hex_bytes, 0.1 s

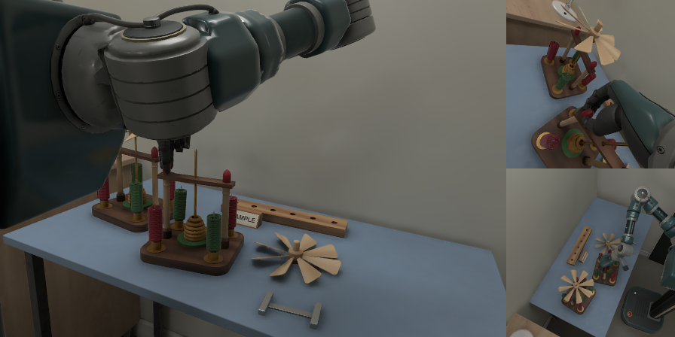R -186 240 819, -1 100 0, -19 -1 98, 9, tips 15 34 124, 24 58 125, 7 59 125, -10 43 56, -22 42 51. Base. Camera 1248, 2 28 96, 100 -6 0

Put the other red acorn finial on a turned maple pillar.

80180281F800800800FFF800800800800800800800800800800800800800800800800800800
